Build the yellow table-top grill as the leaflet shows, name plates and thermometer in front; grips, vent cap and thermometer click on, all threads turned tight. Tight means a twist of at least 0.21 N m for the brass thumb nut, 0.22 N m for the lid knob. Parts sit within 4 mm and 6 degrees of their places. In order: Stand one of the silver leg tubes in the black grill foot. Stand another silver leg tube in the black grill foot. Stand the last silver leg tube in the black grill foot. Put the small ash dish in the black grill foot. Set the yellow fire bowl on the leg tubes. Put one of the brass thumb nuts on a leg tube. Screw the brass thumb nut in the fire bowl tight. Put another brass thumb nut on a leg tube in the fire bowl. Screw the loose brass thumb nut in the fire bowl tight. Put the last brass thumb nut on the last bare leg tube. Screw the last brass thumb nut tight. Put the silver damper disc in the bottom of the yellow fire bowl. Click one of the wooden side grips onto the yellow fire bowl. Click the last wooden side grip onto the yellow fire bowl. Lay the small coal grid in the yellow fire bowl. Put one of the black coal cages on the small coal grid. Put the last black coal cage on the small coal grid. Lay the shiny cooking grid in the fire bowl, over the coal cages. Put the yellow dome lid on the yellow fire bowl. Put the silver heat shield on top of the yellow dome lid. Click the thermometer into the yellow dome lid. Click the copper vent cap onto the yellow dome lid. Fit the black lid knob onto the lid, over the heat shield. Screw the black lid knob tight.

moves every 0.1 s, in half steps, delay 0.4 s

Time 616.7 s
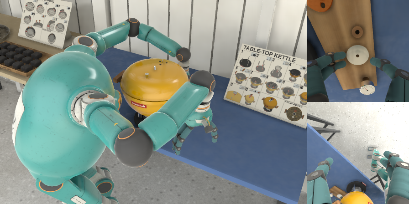C535 R532681454500600500406500466122t500430646i512569646m488569647e485633398 L535739610500600500571500570053t500536634i512466634m488466634e473658646

L500504500t500497497i500504496m500504496
L500506500t500495496
L498506500i500504497m500504497
L500504500t500500501i500499500m500499500
L500504500t500499501i500501500m500501500
Lt500497501i500503500m500503500
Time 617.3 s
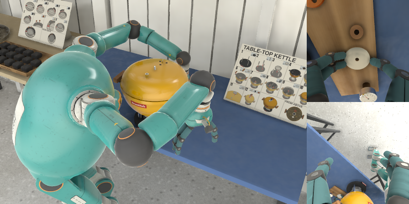C535 R532681454500600500406500466122t500430646i512569646m488569647e485633398 L535742611500600500571500570049t500534632i512468632m488468632e473661645

hold
Lt500496500i500504499m500504499
Lt500496499
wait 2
L504488504
L507466509
L516442520
L522426524
L516404518
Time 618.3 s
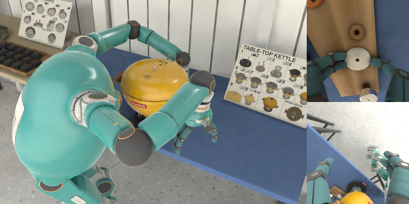C535 R532681454500600500406500466122t500430646i512569646m488569647e485633398 L535743611500600500571499570049t500534631i512468631m488468631e473661645

L507388507
L502382502
L500382502e494442495
L500382502
L500382500
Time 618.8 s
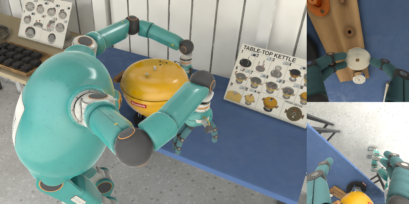C535 R532681454500600500406500466122t500430646i512569646m488569647e485633398 L539726615500600500571500571049t500534631i512468631m488468631e472654646

L497384494
L491386485500504500500
L472406459500512500500
L453430431500520500500
L444444416500524500500
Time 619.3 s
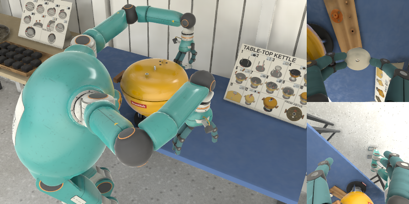C535 R532681454500600500406500466122t500430646i512569646m488569647e485633398 L539693615500600500571500571049t500534631i512468631m488468631e470640645

L440452412500524500500
L437462407500526500500
L435472405500526502500e506470480
L433486403498526502500
L435496403498528500500
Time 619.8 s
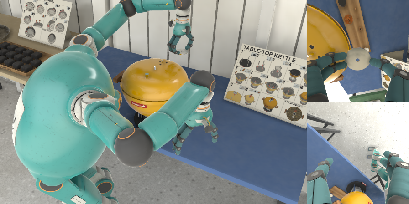C535 R532681454500600500406500466122t500430646i512569646m488569647e485633398 L530669602501600500580499560049t500534631i512468631m488468631e469630642

L439500410498526500500
L444504418498524502500
L460512440498516502500
L475516463498510500500
L489512485
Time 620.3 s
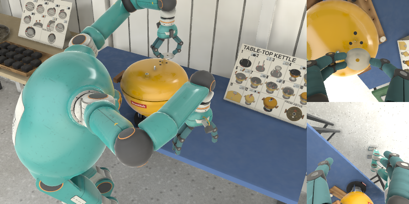C535 R532681454500600500406500466122t500430646i512569646m488569647e485633398 L512663575502600499592499539049t500534631i512468631m488469631e472623637

hold
hold
L500500500
L500502502
L497506514
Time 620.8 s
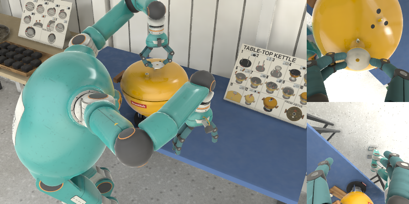C535 R532681454500600500406500466122t500430646i512569646m488569647e485633398 L503666561502600499597499526049t500534631i512468631m488469631e477622631

L493510525502500502500
L491512531
L491514531502500500500
L493514525502500500500
L494512520502500500500
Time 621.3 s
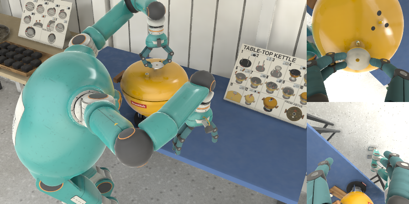C535 R532681454500600500406500466122t500430646i512569646m488569647e485633398 L502667563501600498597499526049t500534631i512468631m488469631e476622632

L497508512
hold
hold
hold
L500502500
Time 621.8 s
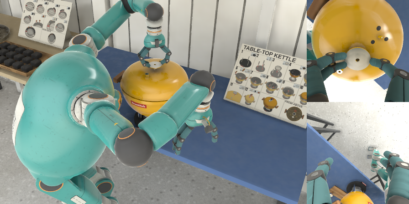C535 R532681454500600500406500466122t500430646i512569646m488569647e485633398 L500670570501600500597499526049t500534631i512468631m488469631e472625638

L500506500
L500508500
L500508500
L500510500
L500510500
L500510500
L500510500
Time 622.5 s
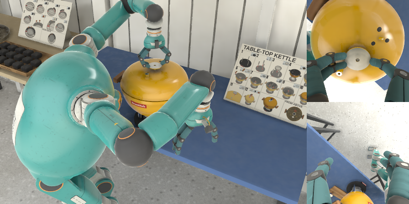C535 R532681454500600500406500466122t500430646i512569646m488569647e485633398 L500671570501600500597499526049t500534631i512468631m488469631e472625639

L500510500
L500508500
L500506500
hold
hold
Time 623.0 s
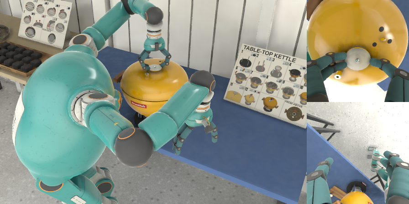C535 R532681454500600500406500466122t500430646i512569646m488569647e485633398 L500674570501600500597499526049t500534631i512468631m488469631e472627639

hold
Lt500497499i500501499m500501499
L500496500t500500501i500501500m500501500
L500494500t500501501i500498502m500498502
L500492500t500503504i500497505m500497505
L500484500t500502502i500497504
L500474500i500498503m500498503
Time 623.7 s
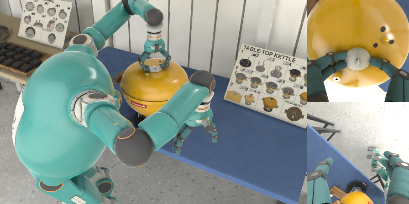C535 R532681454500600500406500466122t500430646i512569646m488569647e485633398 L500675570501600500597499526049t500534631i512468631m488468631e472627639

L500470500i500499501
L500474500m500499500e492480495
L500486500e496488496
R500500500 L500496500t500501501
hold
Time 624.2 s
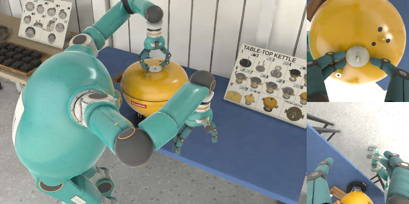C535 R532681454500600500406500466122t500430646i512569646m488569647e485633398 L500672570501600500597499526054t500536634i512465636m488465636e472626639

hold
Lt500502502i500498502m500498502
Lt500510507i500489507m500490507
Lt500523511i500476511m500476511
Lt500530509i500473509m500473509
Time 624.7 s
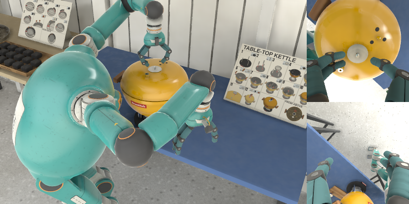C535 R532681454500600500406500466122t500430646i512569646m488569647e485633398 L500668570501600500597499526056t500537635i512464636m488464636e471624638

Lt500523504i500478504m500478504
hold
Lt500507499i500492499m500492499
Lt500504499
hold
L506490503t500491500i500508500m500509500
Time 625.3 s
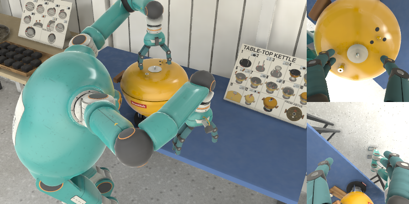C535 R532681454500600500406500466122t500430646i512569646m488569647e485633398 L500668570501600500597499526118t500569647i512434648m488434647e471624638

L515470508500498500500t500488500i500512500m500512500
L538462520500496500500t500489499i500511499m500511499
L569470535500492500500t500492499i500510499m500511499
L592484547500488500500t500494500i500511500m500512500
L599496552500486500500t500495500i500512500m500513500
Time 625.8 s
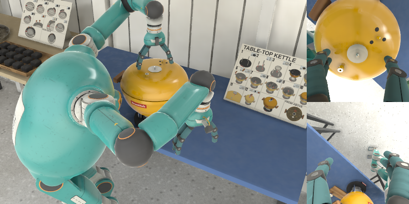C535 R532682454500600500406500466122t500430646i512569646m488569647e485633398 L501667571501600500597499526126t500572646i512429647m488429647e471623638

L599506552502486500500t500494500i500512500m500512500
L599514552502486500500t500493500i500505500m500505500e526512480
L600522550500488498500t500492500i500505500m500505500e526512478
L600526550500488498500t500491500i500504500m500503500
L594538547502488498500t500502500i500502500m500502500
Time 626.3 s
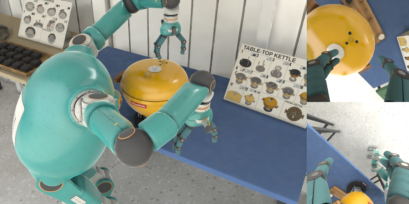C535 R532682454500600500406500466122t500430646i512569646m488569647e485633398 L520661581500600499594500534092t500558646i512448647m488449646e474625636

L586554543502488498500t500499500i500505500m500505500
L569576535500490498500t500497499i500501500m500501500
L546596523t500495499
L525608512500498498500t500499500i500501500
L510610505t500498500i500499500m500499500
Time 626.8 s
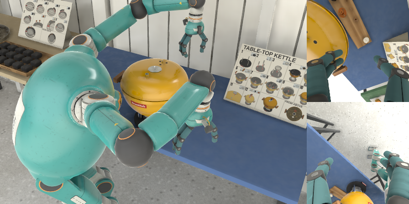C535 R532682454500600500406500466122t500430646i512569646m488569647e485633398 L544666593499600499590501544074t500547646i512456647m488457646e483629628

L502612500t500498500
L500612500
L500610498
L500602498
L500582500
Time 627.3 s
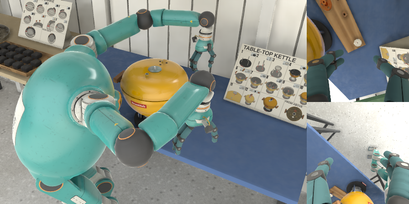C535 R532681454500600500406500466122t500430646i512569646m488569647e485633398 L557693600499600500587501549071t500546645i512458647m488458646e488642627

L500558500
L500534500
L500514500
L500502500
hold
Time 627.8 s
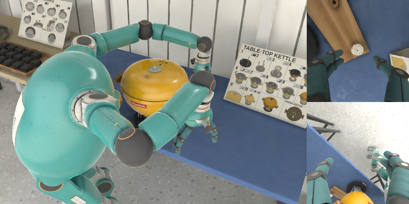C535 R532682454500600500406500466122t500430646i512569646m488569647e485633398 L557721600500600500587501549069t500544645i512457647m488458646e489656629

hold
L500518500t500495500i500505500m500505500
L498536498
L498542498t500495500i500505500m500505500
L500534500t500495500i500505500m500505500
L500520500t500495500i500505500m500505500
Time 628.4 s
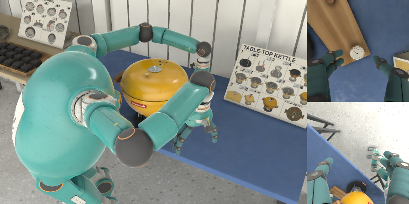C535 R532681454500600500406500466122t500430646i512569646m488569647e485633398 L557725600500600500587500549069t500544645i512457647m488458646e489658629

Lt500495500i500505500m500505500
L500500500t500495500i500505500m500505500
Lt500495500i500505500m500505500
Lt500495500i500505500m500505500
Lt500495500i500505500m500505500
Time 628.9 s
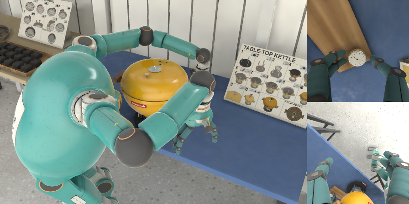C535 R532682454500600500406500466122t500430646i512569646m488569647e485633398 L557734600500600500587500549055t500537645i512464647m488465646e489662628

Lt500495500i500505500m500505500
Lt500495500i500505500m500505500
Lt500501500i500505500m500499500
Lt500499500i500501500m500501500
Lt500488497i500508498m500509498
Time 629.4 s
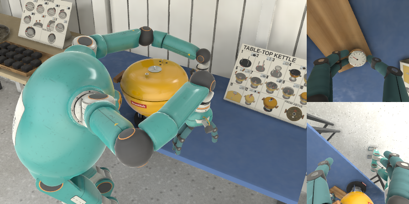C535 R532681454500600500406500466122t500430646i512569646m488569647e485633398 L557734600500600500587500549042t500530645i512471647m488472646e489662628

Lt500478492i500514495m500516495
Lt500480493
Lt500480493i500515495m500516495
L500498500m500517495
L500482500t500480493i500516495
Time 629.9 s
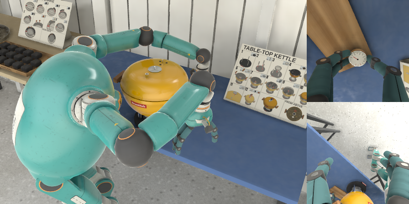C535 R532681454500600500406500466122t500430646i512569646m488569647e485633398 L557734600500600500587500549036t500528646i512475647m488474647e489662628

L500460500
L498436498t500479493m500518495e498460504
L496416498i500517495
L494398495t500478492
L491392493m500519494
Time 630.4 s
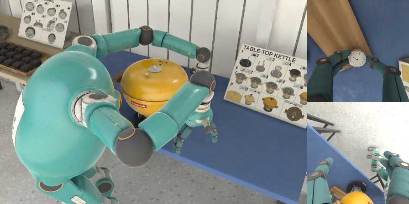C535 R532682454500600500406500466122t500430646i512569646m488569647e485633398 L557731600500600500587500549034t500526645i512476646m488474647e489662629

L489384491t500477491i500518494
L487384491t500476491m500520494
L481386484i500519494
L472390477
L463396470t500475490m500521493
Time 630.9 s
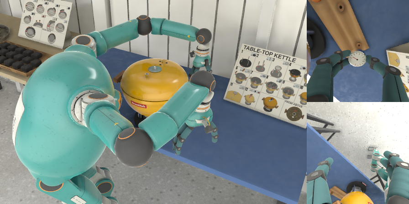C535 R532682454500600500406500466122t500430646i512569646m488569647e485633398 L555706599500600500587500549034t500526645i512476646m488474647e487649630

L451404463t500474489i500521493m500522493
L437420450
L425438440
L418454434498500502500e479468506
L412466431e479470506
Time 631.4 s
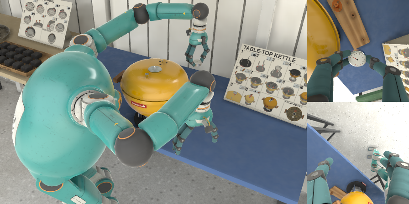C535 R532682454500600500406500466122t500430646i512569646m488569647e485633398 L548675593500600500587500550034t500526645i512476646m488474647e485635629

L411480429e486472499
L409490427498500502500
L409496425
L409498427
L413500429498500502500
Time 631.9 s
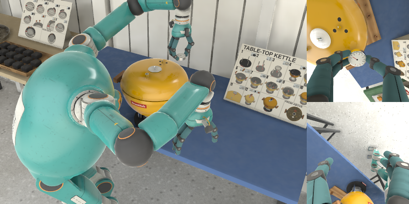C535 R532681454500600500406500466122t500430646i512569646m488569647e485633398 L526661575501600499587500549033t500525645i512476646m488474647e479625630

L422500436
L440500452
L461500466498500502500
L482500482
L494500495
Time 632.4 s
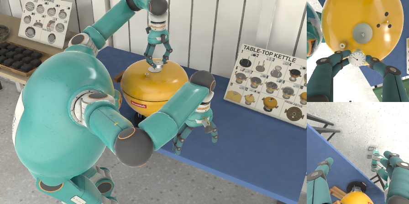C535 R532682454500600500406500466122t500430646i512569646m488569647e485633398 L502660556501600499587500550033t500525645i512476646m488474647e479618627

hold
hold
L495510512498498502500
L488520523
L485524527500498500500
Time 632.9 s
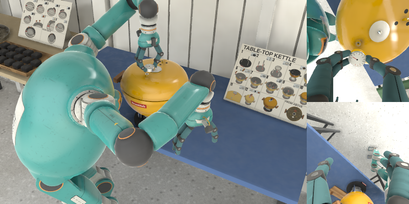C535 R532682454500600500406500466122t500430646i512569646m488569647e485633398 L494660550500600498587501550033t500525645i512476646m488474647e479615623

L488520521502498500500
L495512512
hold
hold
L500500500
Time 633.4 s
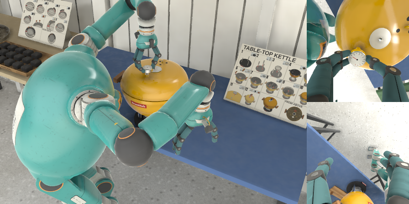C535 R532681455500600500406500466122t500430646i512569646m488569647e485633398 L492664554500600497586502551033t500525645i512476646m488474647e477618627

hold
L500504500
L500506500
L500508500
L500508500
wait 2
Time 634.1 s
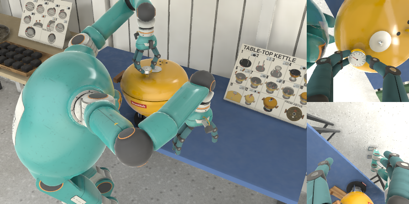C535 R532681454500600500406500466122t500430646i512569646m488569647e485633398 L492665555499600498586502551033t500525645i512476646m488474647e477618629

hold
L500508500
L500512500
L500514500
L500516500
L500518500
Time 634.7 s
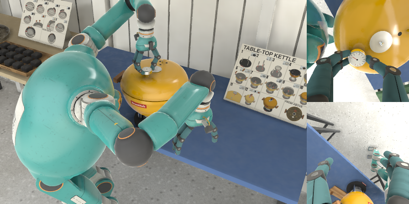C535 R532681454500600500406500466122t500430646i512569646m488569647e485633398 L492666555500600498586502551033t500525645i512476646m488474647e477619629

L500520500
hold
hold
L500508500
L500502500
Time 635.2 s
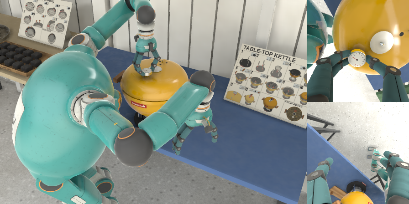C535 R532681454500600500406500466122t500430646i512569646m488569647e485633398 L492668555500600498586501551033t500525645i512476646m488474646e477620629

L500498498e496492500
L500496498
L500494498
hold
hold
hold
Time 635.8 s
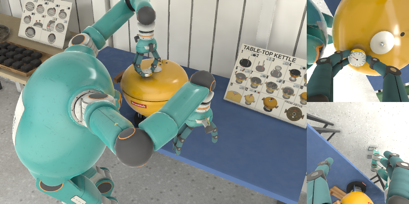C535 R532682454500600500406500466122t500430646i512569646m488569647e485633398 L492669555499600498586502551033t500525645i512476646m488474647e477619629

L498498500t500487496i500511497m500512497
Lt500499500i500501500m500501500
L500498500t500501500i500499500m500499500
Lt500502500i500497500m500497500
Lt500503500i500496500m500496500
L500498500t500508500i500491500m500492500
L500486500t500508500i500491500
L500472500
